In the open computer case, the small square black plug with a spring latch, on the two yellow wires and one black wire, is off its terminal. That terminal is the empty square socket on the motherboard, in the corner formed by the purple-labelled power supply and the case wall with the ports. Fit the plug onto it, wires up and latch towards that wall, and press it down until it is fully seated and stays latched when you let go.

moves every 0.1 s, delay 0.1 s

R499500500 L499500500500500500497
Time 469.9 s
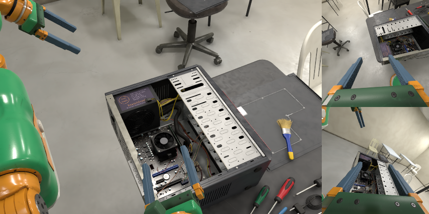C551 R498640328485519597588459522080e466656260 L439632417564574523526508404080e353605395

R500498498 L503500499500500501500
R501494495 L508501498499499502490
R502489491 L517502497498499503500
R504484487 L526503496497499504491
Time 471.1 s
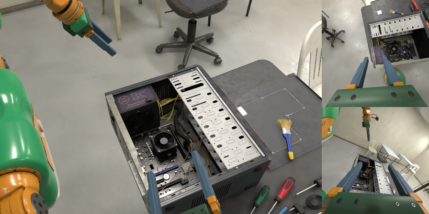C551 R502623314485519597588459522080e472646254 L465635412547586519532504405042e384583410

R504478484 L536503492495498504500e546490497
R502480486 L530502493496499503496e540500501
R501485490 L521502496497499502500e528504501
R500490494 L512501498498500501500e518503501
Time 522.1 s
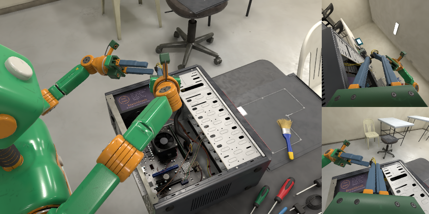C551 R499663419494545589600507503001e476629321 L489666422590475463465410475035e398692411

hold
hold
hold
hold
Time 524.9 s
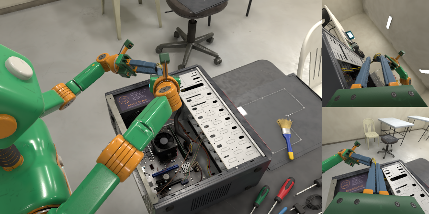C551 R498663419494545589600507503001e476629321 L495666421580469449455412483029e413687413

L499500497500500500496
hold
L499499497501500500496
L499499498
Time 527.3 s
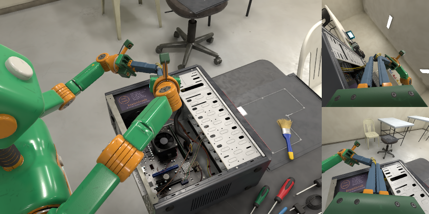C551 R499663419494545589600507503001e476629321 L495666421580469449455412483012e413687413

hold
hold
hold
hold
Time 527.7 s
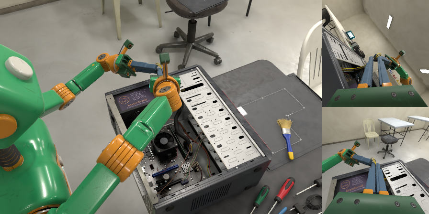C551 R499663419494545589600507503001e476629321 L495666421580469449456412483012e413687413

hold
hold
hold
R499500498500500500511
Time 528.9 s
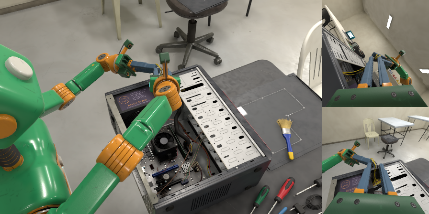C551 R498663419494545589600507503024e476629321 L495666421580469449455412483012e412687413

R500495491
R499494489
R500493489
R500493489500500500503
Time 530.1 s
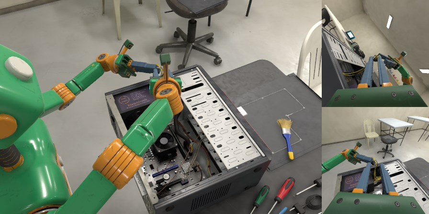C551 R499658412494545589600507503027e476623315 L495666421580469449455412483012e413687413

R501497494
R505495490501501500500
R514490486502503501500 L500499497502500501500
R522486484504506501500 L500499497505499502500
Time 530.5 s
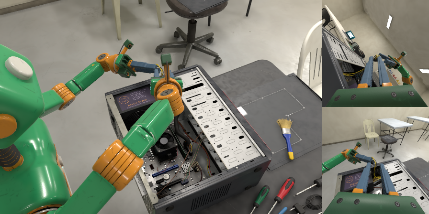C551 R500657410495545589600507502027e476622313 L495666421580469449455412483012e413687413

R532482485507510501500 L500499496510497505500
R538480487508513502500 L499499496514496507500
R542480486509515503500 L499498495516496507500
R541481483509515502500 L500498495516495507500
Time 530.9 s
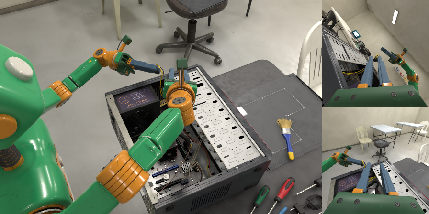C551 R513650404506537593599510490027e479621307 L495666420584482448462413469012e409685415

R541481479508514502500 L500499495517495508500
R540482475508514502500 L500499495517495508500
R538483472508514502500 L500499495517496508500
R537484471508514502500 L500500494517496508500
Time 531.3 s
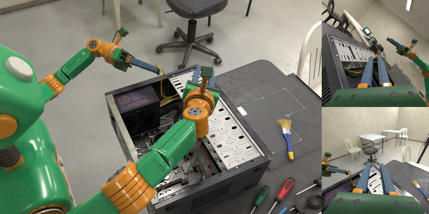C551 R531642395524526594594516471027e482622300 L496666419588504453475420445012e404680419

R536485469508513503500 L499501494516495508500
R536486466508514503500 L499502494516495508500
R535488464507514503500 L500502494517496508500
R533489463507513503500 L500502494517496508500
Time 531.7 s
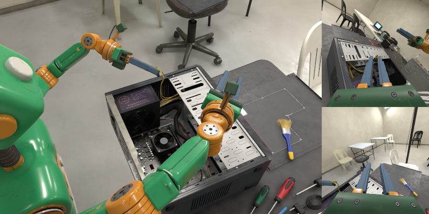C551 R545636384539517590588523458027e484623292 L496666417589523461486432428012e400674422

R532491463507513503500 L500502494516495508500
R531493462507514503500 L500502494517495508500
R529494459507514503500 L500503493517496509500
R528496458507513503500 L500504492516496509500
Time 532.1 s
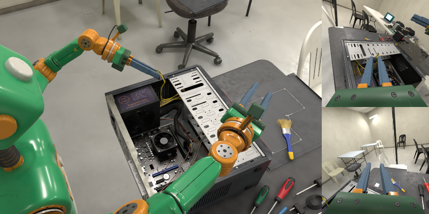C551 R560632365558510581575533443027e485624285 L496667415587544478500455410012e400668423

R525497459506512503500 L500504492516495508500
R523498463506511503500 L500504493517495508500
R517498472505509503500 L500504493516496508500
R511499481503507502500 L500505492515495508500
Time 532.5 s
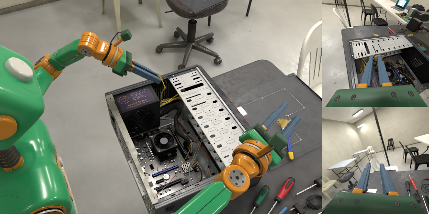C551 R571631348571505571563542434027e486627277 L497668412582557498511480402012e407664424

R505499490 L499505492511492507500
L498504492508489506500
L498504493504486505500
R498499500 L498505492500483503500
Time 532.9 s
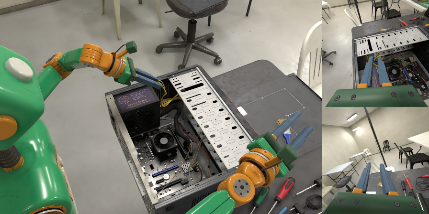C551 R575631342575505566558545432027e486627276 L496670409575564518523500403012e417661422

L497505491499481503500e529491488
L497505491499481503500e526485488
L497505491498482503500e523481486
L497505491498481502500e521481486
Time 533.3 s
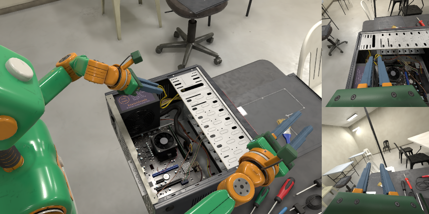C551 R575631343575505566558545432027e486627276 L496672406564567538549503413012e428657417

L496505491498481502500e520481484
L496505491498481502500e518480483
L496506491497482502500e515478482
L495506490497482502500e514477480
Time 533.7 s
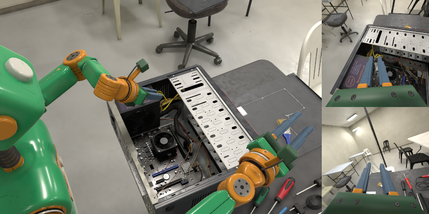C551 R575631342575505566558545431027e486627276 L495674402551569551569503428012e437648410

L494506491497481501500e513481479
L493507491498481500500e512483478
L493508491498481500500e512488478
L494507491497482501500e512492478
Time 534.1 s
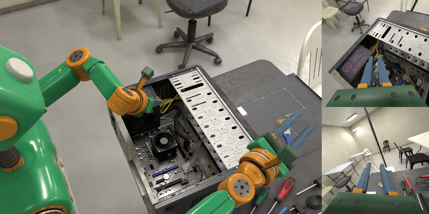C551 R575631342575505566558545432027e486627276 L493677398530571563589503454012e443639401

L494507491497482501500e511494478
L494506492497484500500e509496480
L496505494498488500500e506498485
L496503497499492500500e505499489
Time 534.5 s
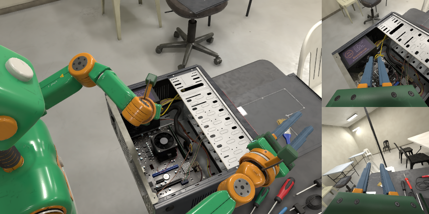C551 R575631342575505566558545432027e486627276 L491680395513574566597503477012e447636391

L497502499
hold
L498500500
hold
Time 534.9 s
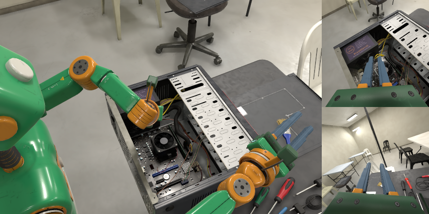C551 R575631342575505566558545432027e486627276 L490681394507574567599503486012e448636389

L498500500500499500500
hold
R497500501
R496500502
R497499502
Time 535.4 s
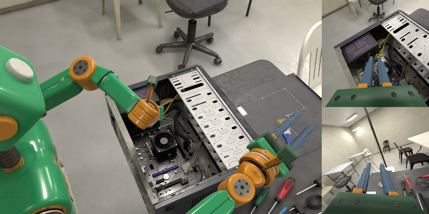C551 R575631342575505566558545432027e486627276 L490681393506574567599503487012e448636388

R498500501
hold
hold
hold
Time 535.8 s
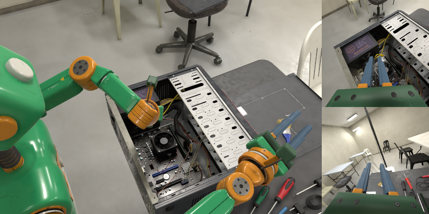C551 R574631343575505566558545432027e486627276 L490681394506574567599503487012e448636388

hold
Le498491496
L499500500e495484492
Le495483490
Le495486491
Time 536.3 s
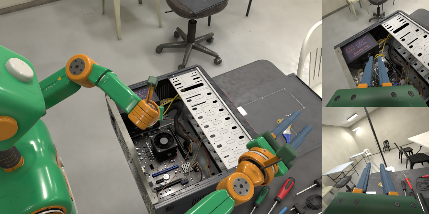C551 R574631343575505566558545432027e486627276 L490681394506574567599503487012e447633387

hold
hold
hold
L497503499499498500500
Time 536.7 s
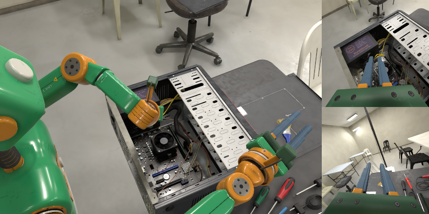C551 R574631343575505566558545432027e486627276 L490681394506574567599503487012e445629385

L495506498498494500500e502500494
L492510497498489499500e504501491
L490514495497485498500e506506493
L489518495496483499500
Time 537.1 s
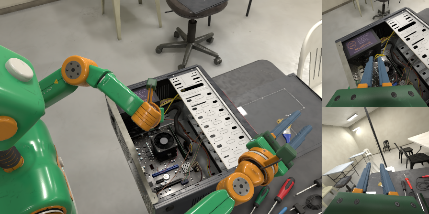C551 R574631343575505566558545432027e486627276 L488684393499576565600502499012e446629383

L488519495496483499500
L488523495497484501500
L488526496498485503500
L488528496500487504500
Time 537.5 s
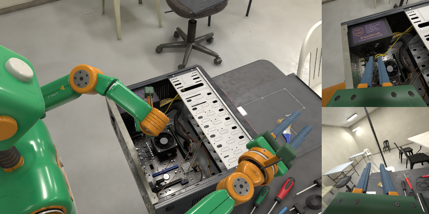C551 R574631343575505566558545432027e486627276 L484694390483578560597503524012e450634381

L489529497501489505500
L490527499502493505500
L490525501503496505500
L490522502504499504500
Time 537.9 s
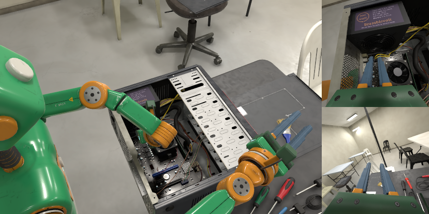C551 R574631343575505566558545432027e486627276 L480706390469575558592509537012e454645377

L491520501505500504500
L493515501504501503500
L496510501502501502500
L497505501501500501500
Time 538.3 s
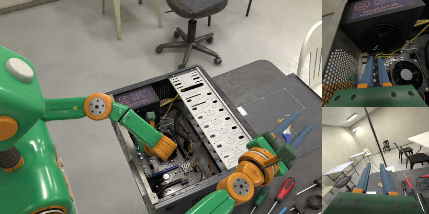C551 R574631343575505566558545432027e486627276 L477713390465569563592512538012e455653374

hold
hold
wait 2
L498499501
L497500502
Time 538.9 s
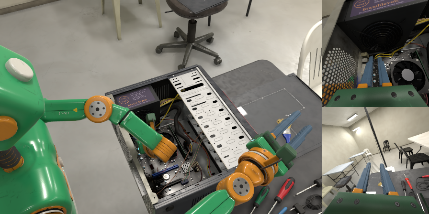C551 R574631343575505566558545432027e486627276 L477714390464568563591512539012e455654373

L497500502
hold
hold
L497502501
L495504502
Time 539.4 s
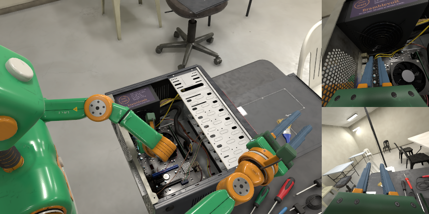C551 R574631343575505566558545432027e486627276 L476714391464568563591512539012e455654374

L493506503501501500500
L492507503
L492506502
L493504502
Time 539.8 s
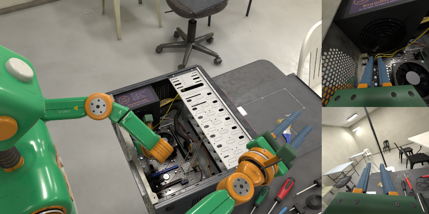C551 R574631343575505566558545432027e486627276 L475717392465568565592512538012e455654376

L494502502
L495501501
hold
hold
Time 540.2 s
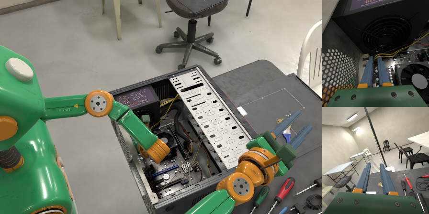C551 R574631343575505566558545432027e486627276 L473718392465568564592512538012e455653378

hold
L498501501
L498502501
L498502501501500499500
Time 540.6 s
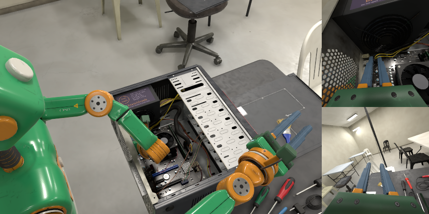C551 R574631343575505566558545432027e486627276 L472719392465568564592512538012e455654378

hold
L499501500500500500500
L499502500
hold
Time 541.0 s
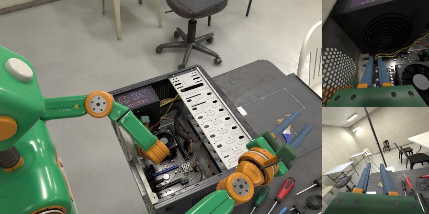C551 R574631343575505566558545432027e486627276 L472719392465567565592511538012e455654377

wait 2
L499502500
L500502500
hold
L501502499
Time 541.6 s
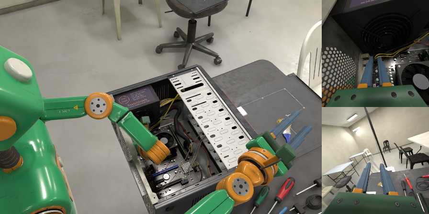C551 R574631343575505566558545432027e486627276 L472719392464567565592511538012e455655377

hold
L501502500499500499500
L500501501498500498500
L500501501
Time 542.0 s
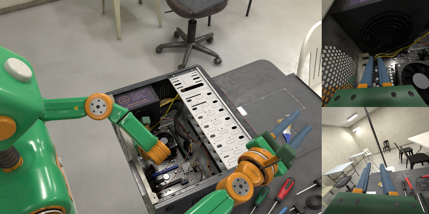C551 R574631343575505566558545432027e486627276 L473720392464567565592512538012e455655376

L500501501498500499500
hold
hold
L500501501499500498500
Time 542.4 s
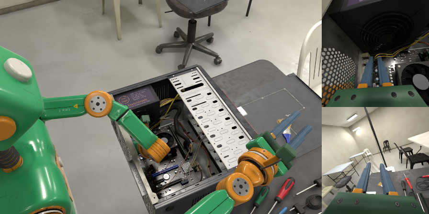C551 R574631343575505566558545432027e486627276 L473720392465569563592512538012e455654378

L499502501498500498500
L499503501497500498500
L499503501497500498500
L499503501
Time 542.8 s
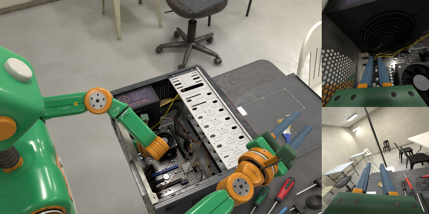C551 R574631343575505566558545432027e486627276 L472720392466572560592511538012e454653380

L500504501498500499500
L500504501
L500505501
hold
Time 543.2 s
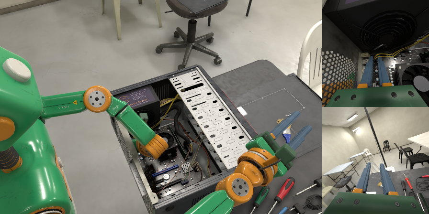C551 R574631343575505566558545432027e486627276 L472721392466573559592511538012e454653381

hold
hold
L499505500
L499506500498500499500
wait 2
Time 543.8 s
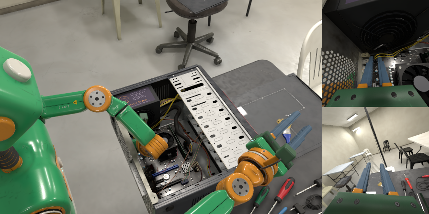C551 R574631343575505566558545432027e486627276 L472721392466573559592511539012e454653381

L498506500
hold
hold
hold
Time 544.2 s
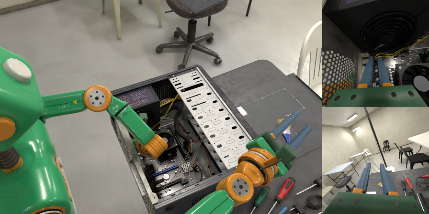C551 R574631343575505566558545432027e486627276 L472721392467573559592511538012e454652381

hold
hold
hold
hold
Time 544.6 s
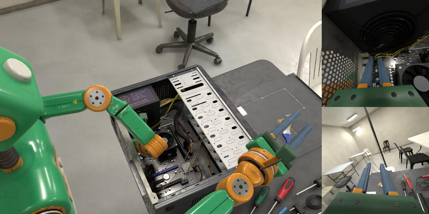C551 R574631343575505566558545432027e486627276 L472721392467573559592511538012e454652381

hold
hold
hold
hold
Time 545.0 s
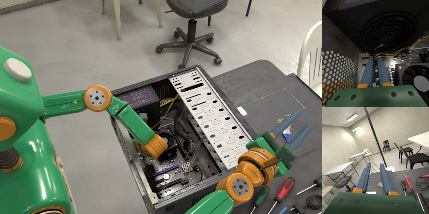C551 R574631343575505566558545432027e486627276 L472721392467573559592511538012e454652381

hold
hold
hold
hold
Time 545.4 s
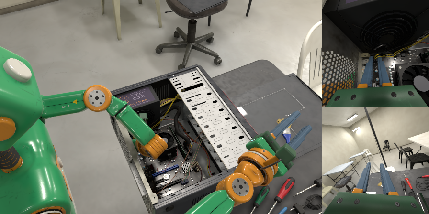C551 R574631343575505566558545432027e486627276 L472721392467573559592511538012e454652381

hold
hold
hold
hold
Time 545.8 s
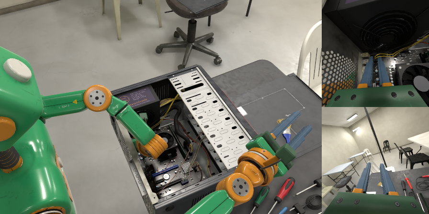C551 R574631343575505566558545432027e486627276 L472721392467573559592511538012e454652381

hold
hold
hold
hold
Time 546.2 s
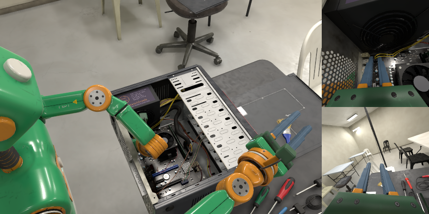C551 R574631343575505566558545432027e486627276 L472721392467573559592511538012e454652381

hold
hold
hold
hold
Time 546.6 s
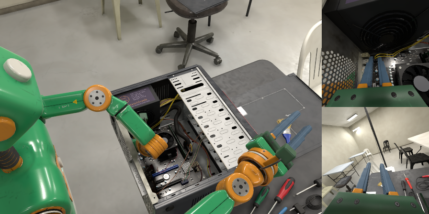C551 R574631343575505566558545432027e486627276 L472721392467573559592511538012e454652381

hold
hold
hold
hold
